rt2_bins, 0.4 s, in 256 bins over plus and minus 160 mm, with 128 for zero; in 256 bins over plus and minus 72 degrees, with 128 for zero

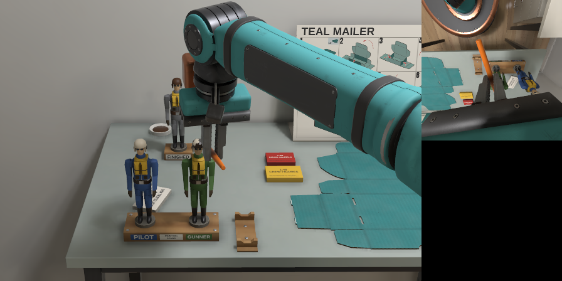R 386 -45 233, 12 -6 -99, 47 88 0, 10. Base. Camera -282 534 718, 67 -58 -46, -65 -76 0

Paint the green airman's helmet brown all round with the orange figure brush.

0 160 157 128 128 128 65 255 128 128 128
